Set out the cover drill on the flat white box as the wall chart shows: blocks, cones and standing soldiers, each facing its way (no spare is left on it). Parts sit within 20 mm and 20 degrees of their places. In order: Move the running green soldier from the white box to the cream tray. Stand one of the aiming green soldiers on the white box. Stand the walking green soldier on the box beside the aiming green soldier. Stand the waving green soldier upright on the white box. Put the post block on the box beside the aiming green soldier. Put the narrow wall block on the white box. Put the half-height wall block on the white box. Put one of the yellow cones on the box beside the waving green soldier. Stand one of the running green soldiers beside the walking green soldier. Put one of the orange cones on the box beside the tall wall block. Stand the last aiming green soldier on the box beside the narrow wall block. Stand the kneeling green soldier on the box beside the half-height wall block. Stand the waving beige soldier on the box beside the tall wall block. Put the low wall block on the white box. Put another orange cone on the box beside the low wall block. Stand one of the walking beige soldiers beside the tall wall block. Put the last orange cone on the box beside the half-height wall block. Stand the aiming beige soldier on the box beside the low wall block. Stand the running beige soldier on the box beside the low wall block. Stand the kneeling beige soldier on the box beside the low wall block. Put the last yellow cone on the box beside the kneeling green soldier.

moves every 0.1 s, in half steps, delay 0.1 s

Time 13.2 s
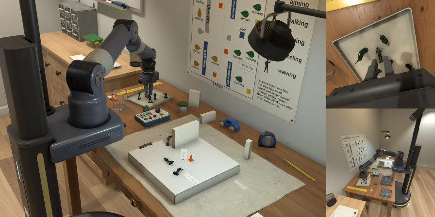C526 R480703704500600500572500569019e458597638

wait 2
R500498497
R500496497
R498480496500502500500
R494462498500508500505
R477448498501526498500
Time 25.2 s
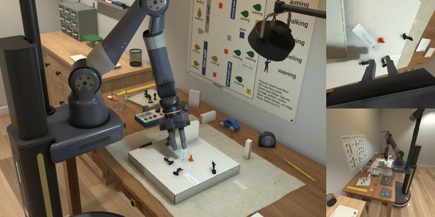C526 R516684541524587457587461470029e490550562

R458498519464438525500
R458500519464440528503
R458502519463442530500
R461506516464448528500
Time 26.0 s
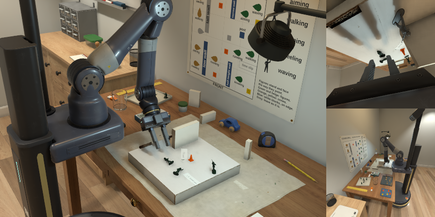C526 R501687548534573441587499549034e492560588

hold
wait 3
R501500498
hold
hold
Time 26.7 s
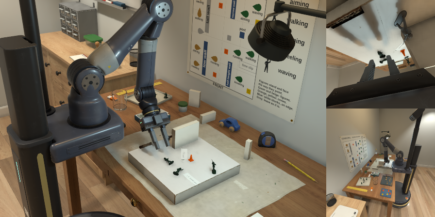C526 R501687548534573441587499549034e493561588

hold
R507514488500500500497
R512528477
R515530474
R511524478500498500497
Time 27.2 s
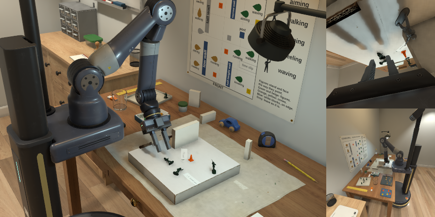C526 R503690545534573441587500549031e497565586

R509520482
R505516486
R503508492
hold
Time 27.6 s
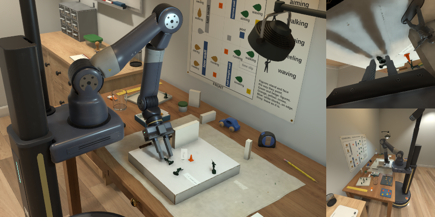C526 R505695541534573441587500550028e502570582

R500500500
R500500500500500500497
R498500499500500500496
hold
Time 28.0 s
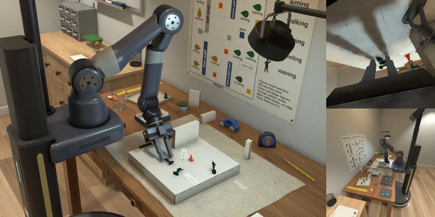C526 R505696541534573441587500550028e503571582

R498500499500500500497
hold
R500498500500500500497
hold
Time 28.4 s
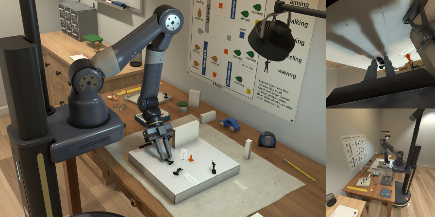C526 R505696541534573441587500550021e503571582

hold
R498498499
R501482498
R501464498
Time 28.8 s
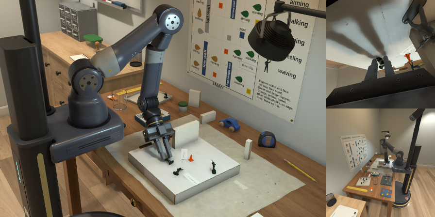C526 R505695541534573441587500550019e502571582

R498458499
R498464499
R500478500
hold
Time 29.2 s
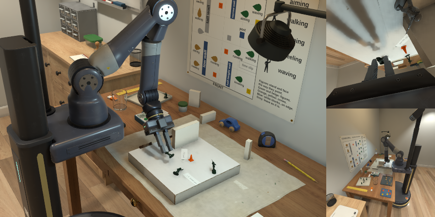C526 R505687541534573441587500550019e497562580

hold
hold
R501482498501504498500
R502464497505512494500
R509462492512532484500
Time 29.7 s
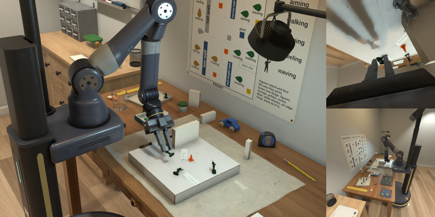C526 R506685541534573441587499549019e495559579

R515472486519550474500
R519484484521560468500
R518494486519564467500
R520498487518564466500
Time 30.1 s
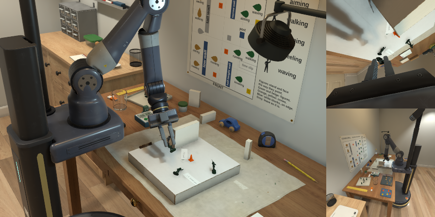C526 R508679539527575440596479516019e489551573

R521498485516566465500
R519496484512564467500
R518496486511566466500
R518498486509566464500
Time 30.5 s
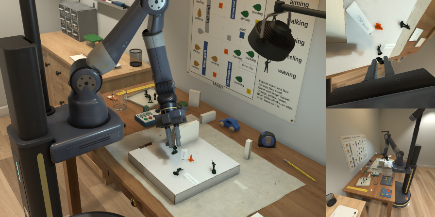C526 R512679536518577439587458472019e490550568

R518498486508564466500
R519496484506566465500
R519496484503566465500
R518498486501566466500
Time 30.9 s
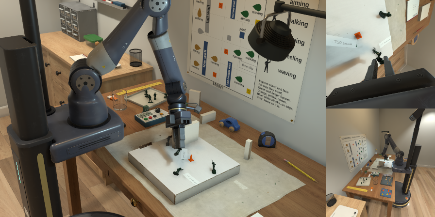C526 R517678533506578438543442431019e491551565

R520498487499566464500
R518496486495566464500
R518496486493566465500
R518496486492566464500
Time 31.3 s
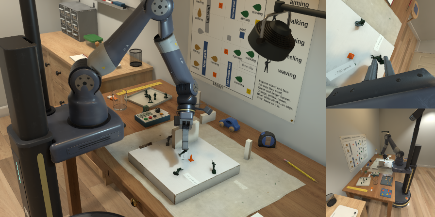C526 R521678530496578437495437422019e494554562

R519496484490566463500
R518496486487564463500
R518496486486564465500
R518496486485564464500
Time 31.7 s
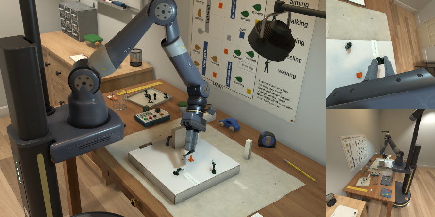C526 R526677527484576437437443447019e498557560

R518496486480562463500
R518496486477562463500
R520494487477562463500
R520494487475560464500
